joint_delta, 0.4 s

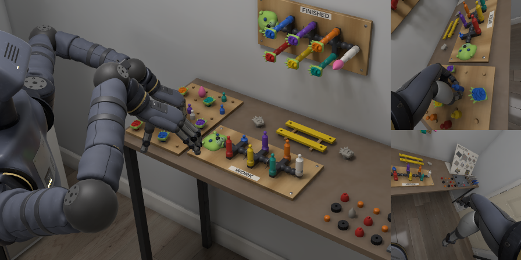R joints 125 36 -81 117 92 -97 81, 433 -88 324, 0 0 -100, 100 0 0, 96, tips 15 -12 123, 21 106 124, 4 106 125, -13 107 122, -28 104 102. L joints 75 96 -86 126 61 -50 41, 432 402 40, 0 0 -100, -100 0 0, 7, tips 15 -30 124, 16 -62 125, 6 -43 74, -10 -40 66, -21 -39 59. Torso joints 585. Base. Camera 485 -1261 1205, 1 81 -58, 100 -5 -7

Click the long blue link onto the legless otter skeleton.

R499500500499500500499500 L523491544499551446477493t500489497i501511497m500500498r500500499l500501499 B500500500
